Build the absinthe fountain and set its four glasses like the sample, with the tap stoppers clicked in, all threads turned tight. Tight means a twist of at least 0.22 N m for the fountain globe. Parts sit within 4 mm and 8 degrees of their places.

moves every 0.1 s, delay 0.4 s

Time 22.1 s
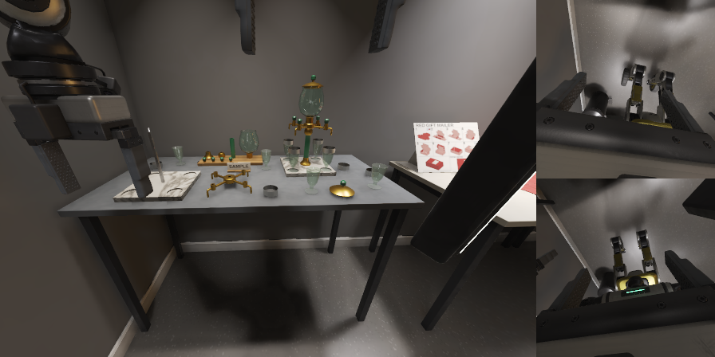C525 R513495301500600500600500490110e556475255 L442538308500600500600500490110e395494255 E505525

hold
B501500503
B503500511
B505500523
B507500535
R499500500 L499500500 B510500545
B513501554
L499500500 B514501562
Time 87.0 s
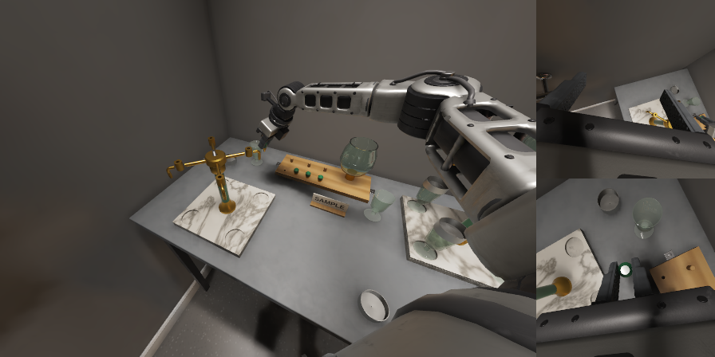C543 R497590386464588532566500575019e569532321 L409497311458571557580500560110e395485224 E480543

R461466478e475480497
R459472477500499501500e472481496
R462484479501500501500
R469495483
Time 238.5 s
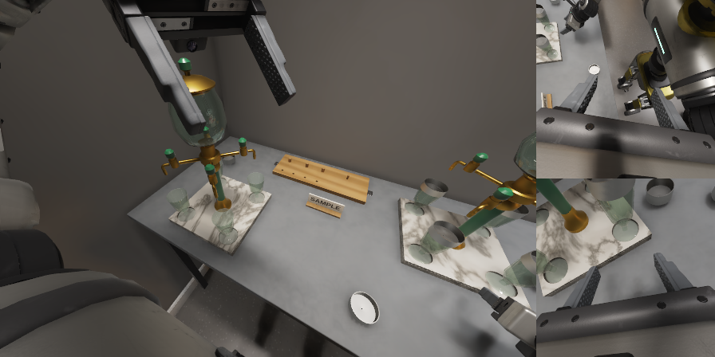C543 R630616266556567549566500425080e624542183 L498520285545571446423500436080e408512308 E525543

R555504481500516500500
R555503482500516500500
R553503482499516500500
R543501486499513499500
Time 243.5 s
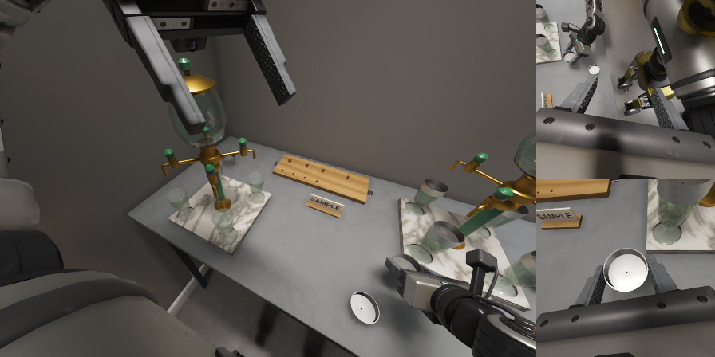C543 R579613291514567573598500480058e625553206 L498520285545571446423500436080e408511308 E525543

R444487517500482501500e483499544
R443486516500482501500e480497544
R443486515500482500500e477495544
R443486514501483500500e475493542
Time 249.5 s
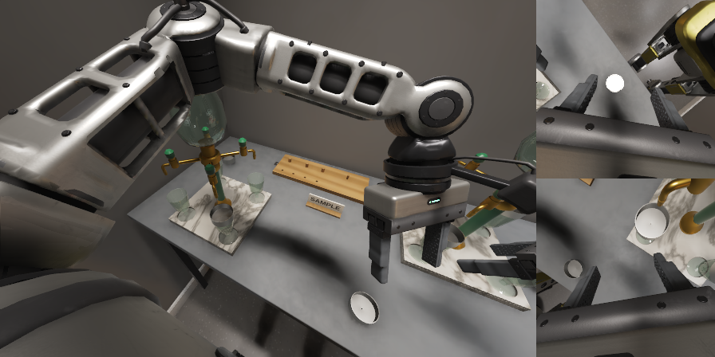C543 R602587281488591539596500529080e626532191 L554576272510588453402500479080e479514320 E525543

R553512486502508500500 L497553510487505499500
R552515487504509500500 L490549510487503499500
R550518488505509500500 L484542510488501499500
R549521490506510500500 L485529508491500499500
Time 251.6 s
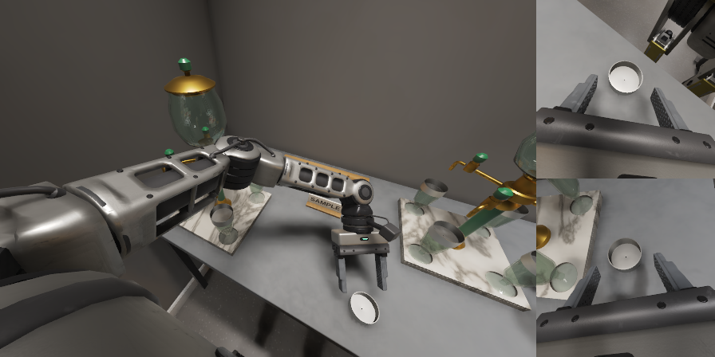C543 R675620273516567572597500477080e625543189 L556619278503567426400500496080e487557316 E525543

L500506494
hold
hold
hold
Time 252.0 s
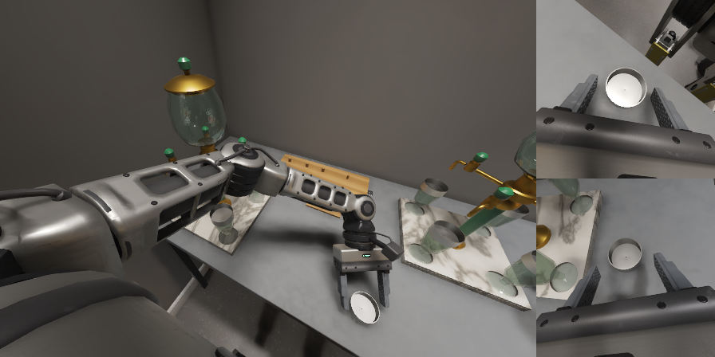C543 R675619273516567572597500478080e625542189 L556626271503567426400500496080e488561314 E525543

L500500500500500500473
hold
hold
hold
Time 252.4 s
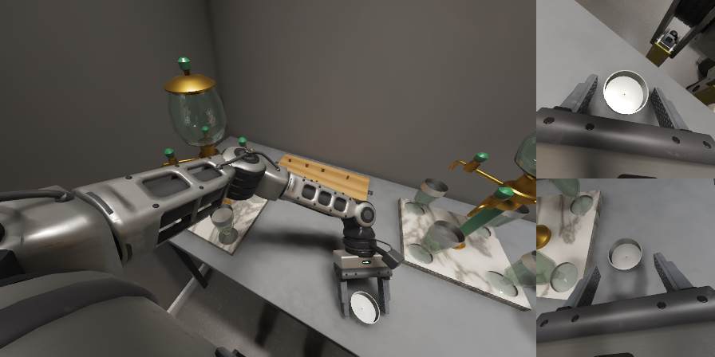C543 R675619273516567572597500478080e625542189 L557628269503567426400500496080e489562313 E525543

L500495501
L500486501
L500476506502502500500
L501467516507505500500e503470508
L502463528511507500500e507462507
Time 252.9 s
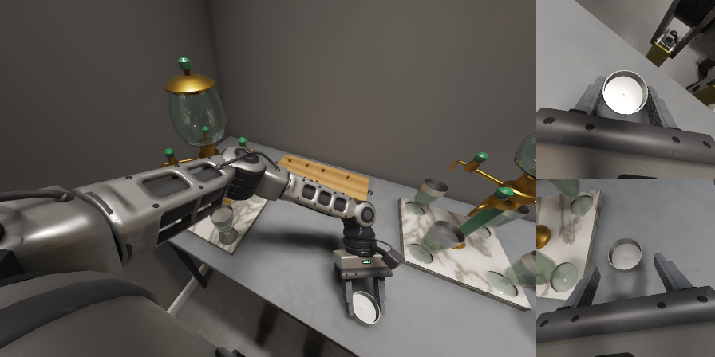C543 R675619273516567572597500478080e625542189 L557628269503567426400500496059e489562313 E525543

L502463539512507501500e505464505
L502465545511506500500e504470503
L501466548510505500500e504471501
L500467548510505499500
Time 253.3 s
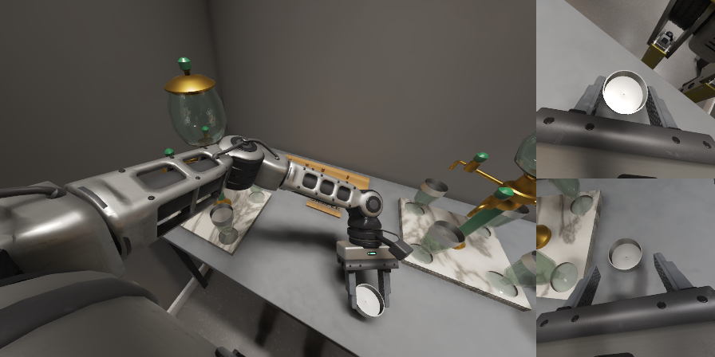C543 R675620273516567572597500478080e625543189 L557618272501570429400501499059e489555316 E525543

L498467548510504499500
L496466548511503499500
L493466547511502499500
L491466546510501499500e495476500
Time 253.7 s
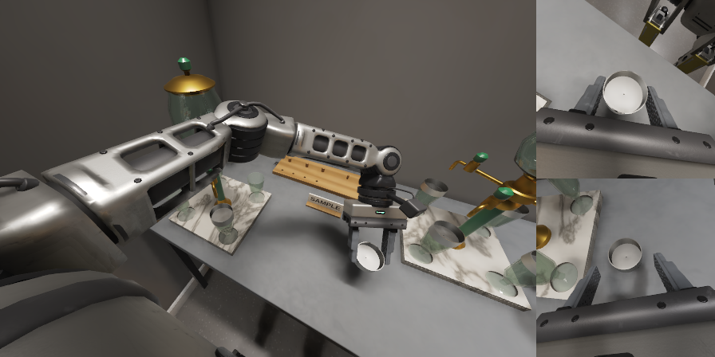C543 R675620273516567572597500478080e625543189 L558603291495581442400500508059e490540317 E525543

L488466545510500499500e493474500
L485465544510499499500
L481465543510499499500
L477465541510498499500
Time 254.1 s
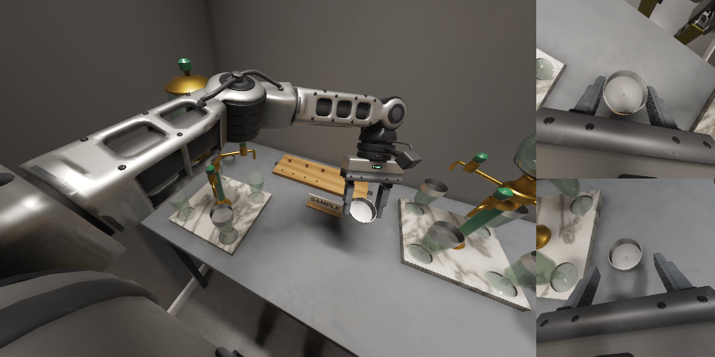C543 R675620273516567572597500478080e625543189 L556589311494589455401500513059e490531318 E525543

L473466539510497499500
L470468537509497499500e477478503
L466469534508497500500
L462471532508496500500
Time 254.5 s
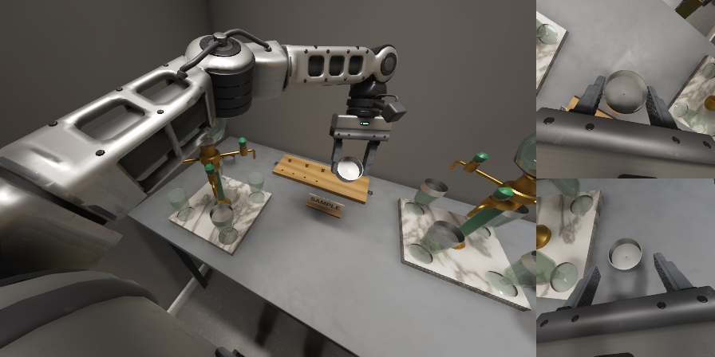C543 R675620273516567572597500478080e625543189 L550573330497595469401500512059e486521318 E525543

L458474530508495500500
L454478528507494500500e463486502
L452481526506494500500e463487501
L450484523505495500500e462491500
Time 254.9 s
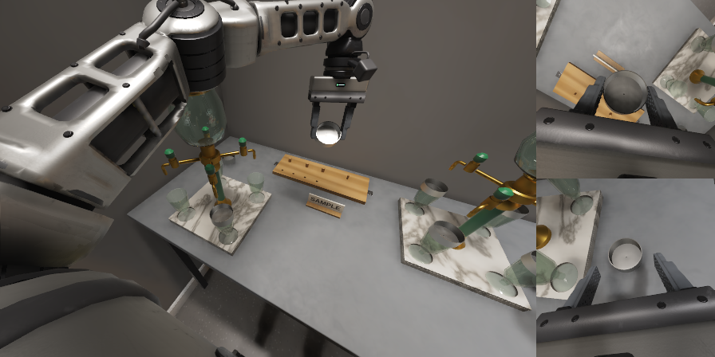C543 R675620273516567572597500478080e625543189 L537559347499598482400500508059e476512320 E525543

L448488521504495500500e462494499
L447492519503494501500e462497497
L446495517502494501500e462500496
L445499514501495500500e462504496
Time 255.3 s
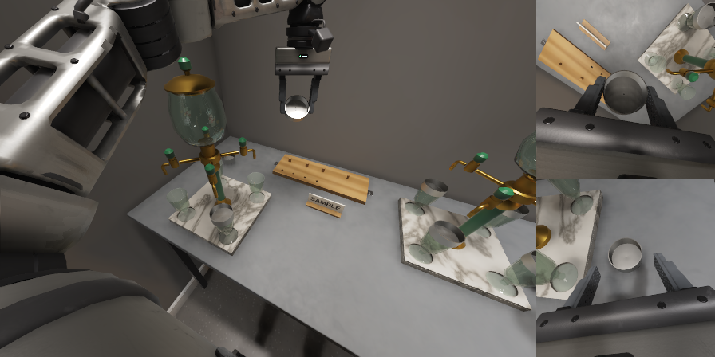C543 R675620273516567572597500478080e625543189 L518549359501600492400501500059e460506321 E525543

L444503512500495500500e463506495
L444507510498496500500e466508494
L445511508497496500500e468510493
L446515505496496500500e470513494
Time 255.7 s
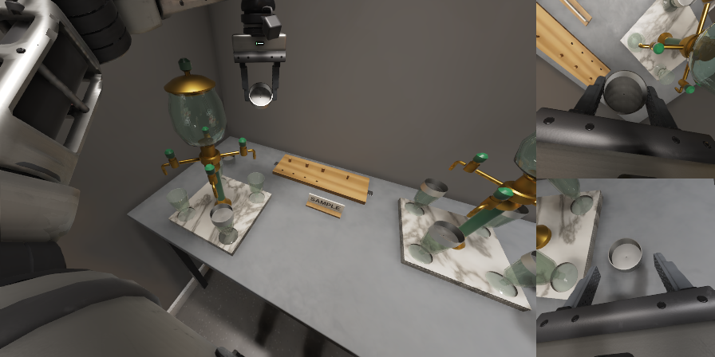C543 R675620273516567572597500478080e625543189 L496546368501600497400500492059e444505321 E525543

L447520501494496499500e472514493
L449525497492497499500
L452529492490498498500
L456532487488498498500
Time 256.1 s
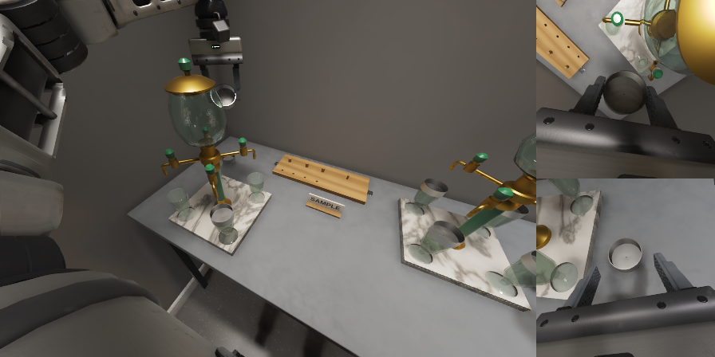C543 R675620273516567572597500478080e625543189 L472548372502600495401501485059e428508318 E525543

L462536480485499497500
L469538474483500497500
L477539469482500496500
L485537464481501496500e489516496
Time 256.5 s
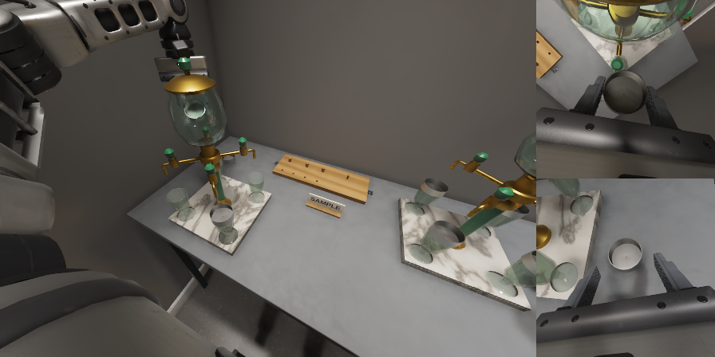C543 R675619273516567572597500478080e625542189 L450558371504599484402501481059e417515316 E525543

L493535461480502496500e492514496
L499532459480502496500e493515496
L504530457481501496500e494514498
L506525461483501497500e495512497
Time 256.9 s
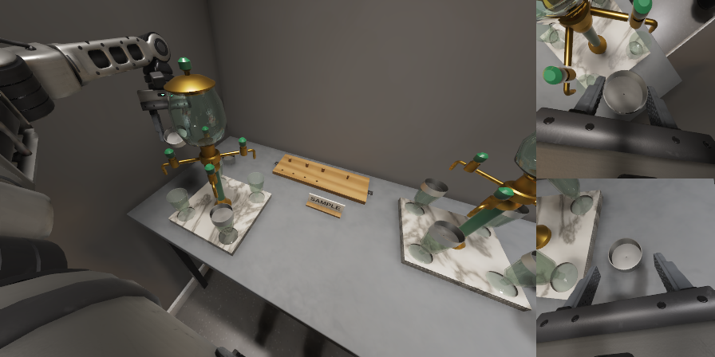C543 R675619273516567572597500478080e625542189 L436574361509592461402501479059e410524313 E525543

L506517471488501498500
L505509483493501498500
L502503493497500499500
hold
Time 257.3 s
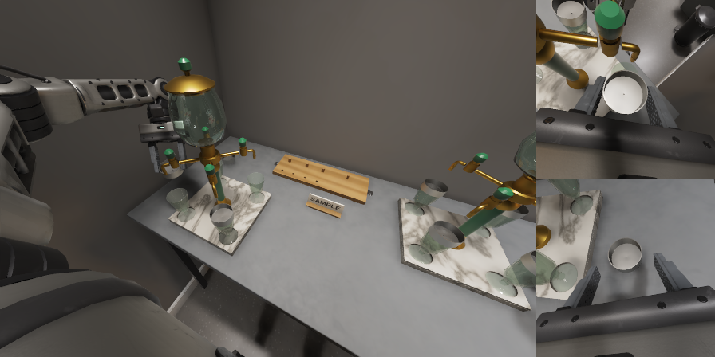C543 R675620273516567572597500478080e625543189 L434589344512576436402500482059e406530312 E525543

L500500501
hold
L500501500
L499503500
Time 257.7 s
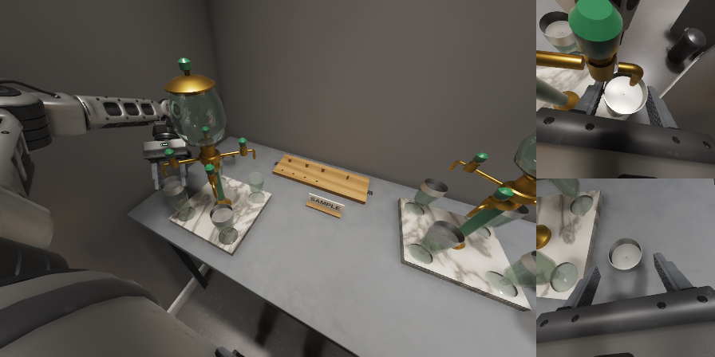C543 R675620273516567572597500478080e625543189 L436594335513567427401501483059e405533311 E525543

L499507500
L500513500
L500515500
L500513500
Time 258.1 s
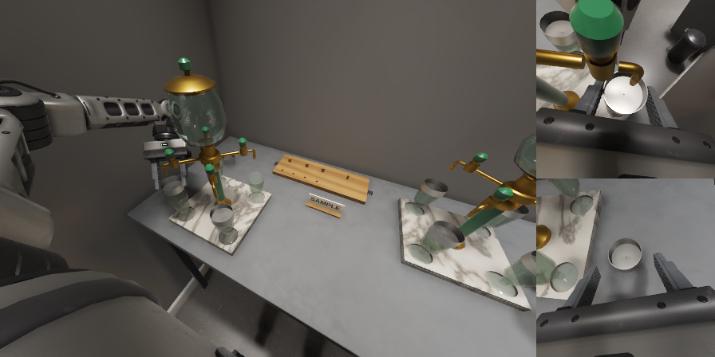C543 R675620273516567572597500478080e625543189 L436594335513567427402501483059e406533311 E525543

L500509500
L500504500
hold
hold
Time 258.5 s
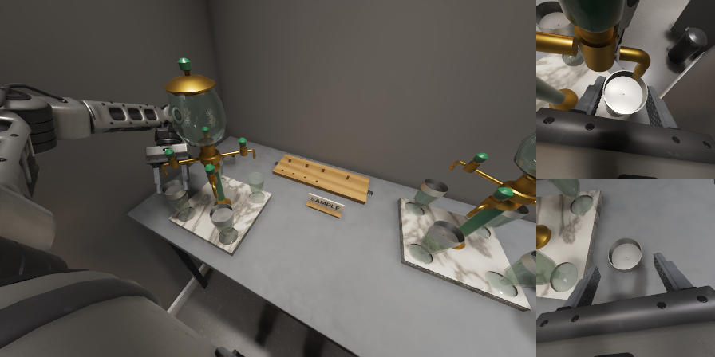C543 R675620273516567572597500478080e625543189 L436599335513567427402500483059e407535312 E525543

L500501500500500500521
hold
hold
hold
R499497500498500500500 L499494506
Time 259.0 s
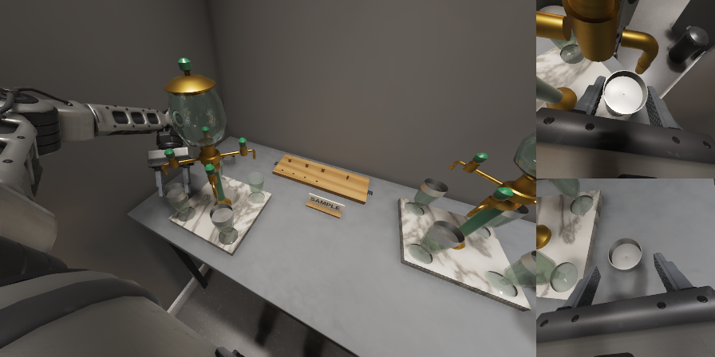C543 R675620273516567572597500478080e625543189 L436601335513567427402501483059e407536313 E525543

R497492500495500501500 L497483518
R498492501493501502500 L496477526503498500500
R502500503491500502500 L498478527508492501500
R503504505492499501500e502502513 L501480524511487503500
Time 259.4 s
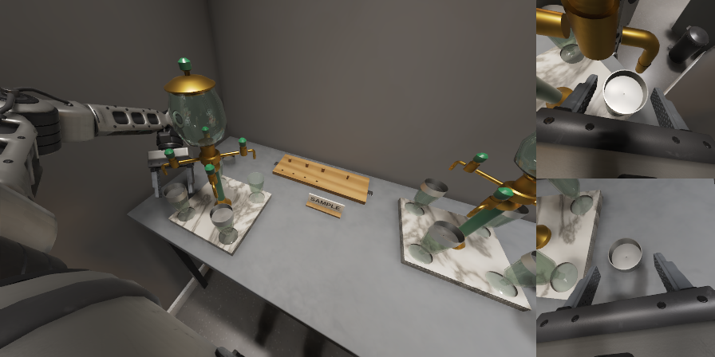C543 R675620273516567572597500478080e625543189 L436601335513567427402501483080e407536313 E525543

R503503503 L503481524512485504500
L504481523512485505500
L505480522511484505500
L506479522510484505500e497486496
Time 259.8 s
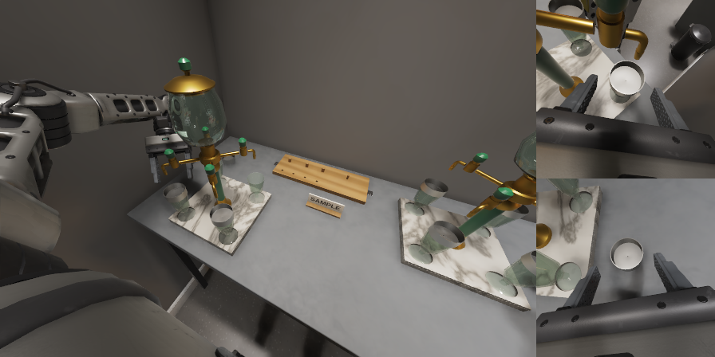C543 R674618273515574565597500477080e626540190 L435593344516571431402501478080e410534315 E525543

L507478522509484505500e499486497
L508476521508483505500
L508475520506482505500
L508474521505481505500
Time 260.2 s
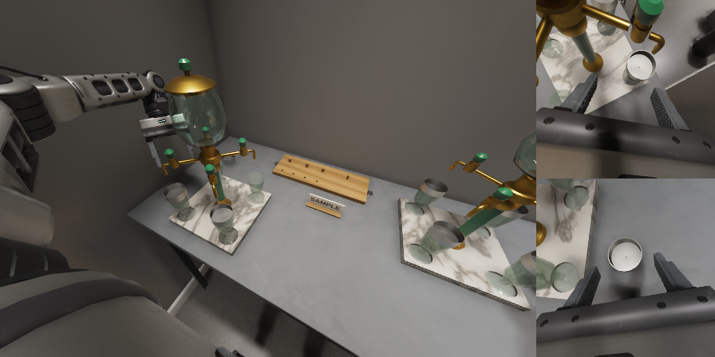C543 R675619274514577563598500478080e626541192 L437585354525583450410501456080e407530312 E525543

L510474520503481504500
L511475518502481502500
L511475517501480501500
L511476516500480500500
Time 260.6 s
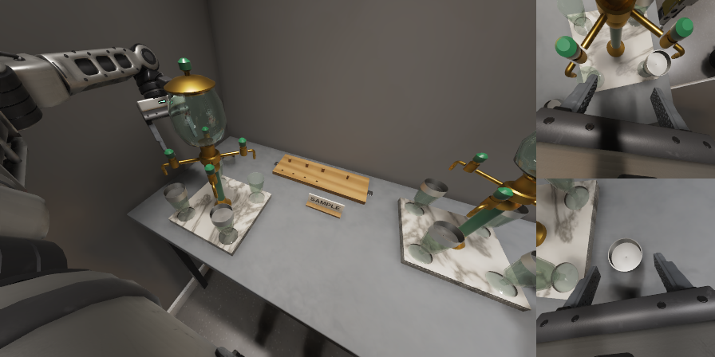C543 R675619274514576563598500478080e626541192 L440575363529590467424501435080e407524311 E525543

L513477515499481499500
L514479514499481497500
L515481512499480496500e504491501
L515483511499480496500
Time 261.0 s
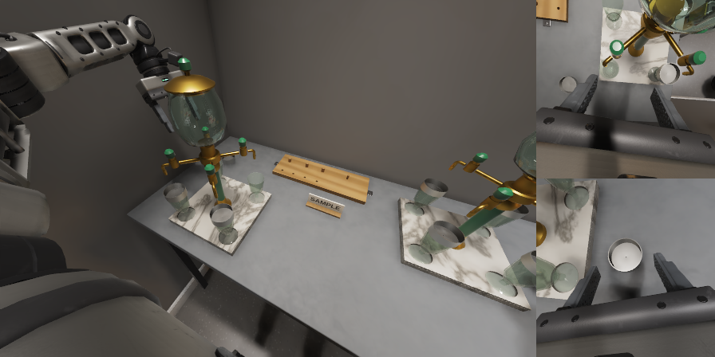C543 R675619274514576563598500478080e626541192 L444564371534592479446501416080e410520313 E525543

L515485511499481497500
L515487512499481497500
L515489512500481497500
L515490512501480497500
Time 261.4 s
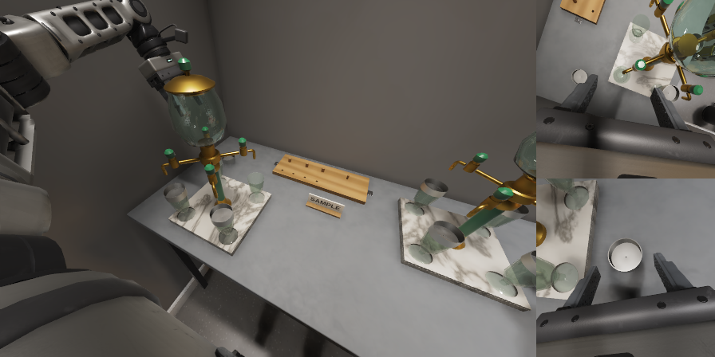C543 R675619274514576563598500478080e626541192 L450554377542590489472501404080e413517314 E525543

L514489512501480497500
L511490511500482498500
L508491510500485499500e502492499
L505493507500489499500
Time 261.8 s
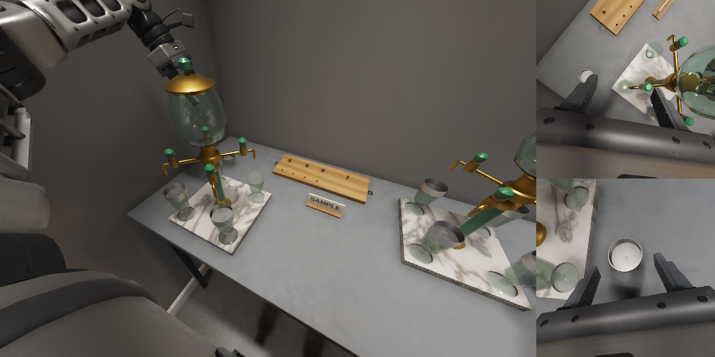C543 R675618274514576563598500478080e626541192 L457548382547588500501500400080e413515313 E525543

hold
L500500501500499500500
hold
hold
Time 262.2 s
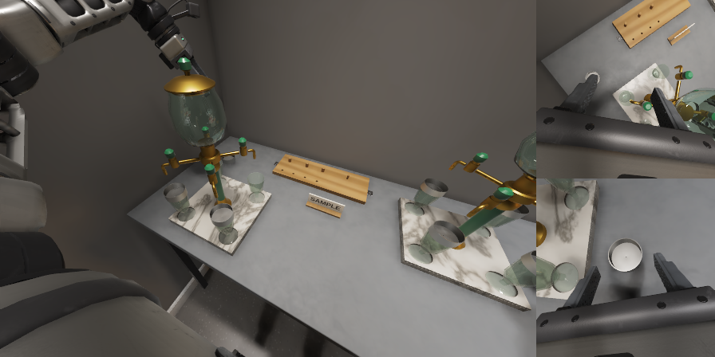C543 R675619274514576563598500478080e626541192 L462544387548587514527500404080e413513313 E525543

R502512510
R504523519
R503525520
R503518514
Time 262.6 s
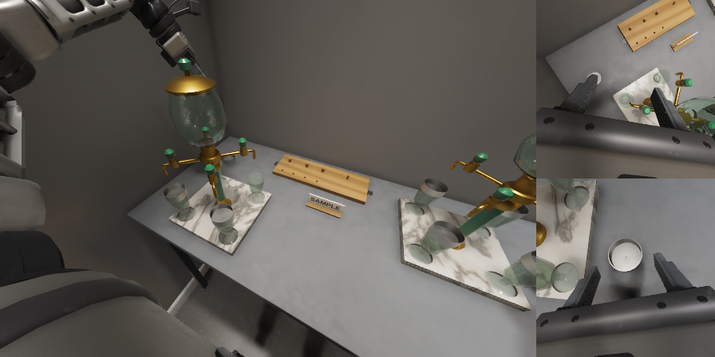C543 R675619274514576563598500478080e626541192 L462543388548586516532500405080e413512312 E525543

R502509507
hold
hold
hold
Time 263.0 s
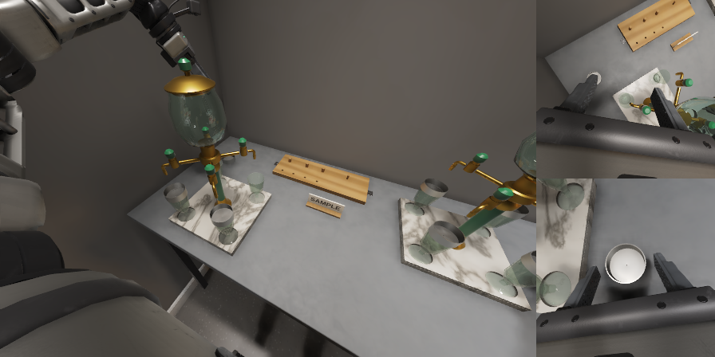C543 R676626280514577563598500478080e626546200 L462543388548587516531500405080e413512312 E525543

R500500500500500500473
hold
hold
hold
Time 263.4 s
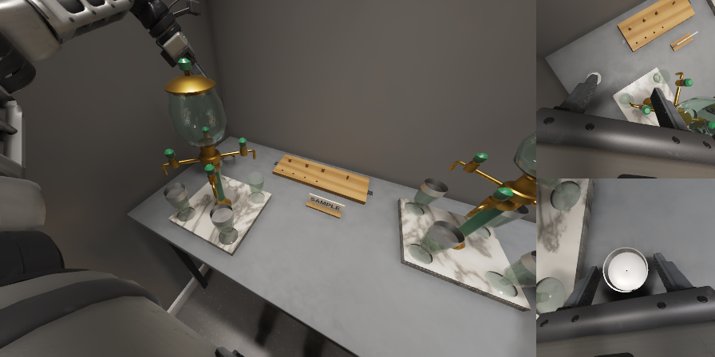C543 R677628282514576563598500478080e626548203 L462543388548586516531500405080e413512312 E525543

R500495500
R500486500
R499473499499499500500
R497461497497498501500
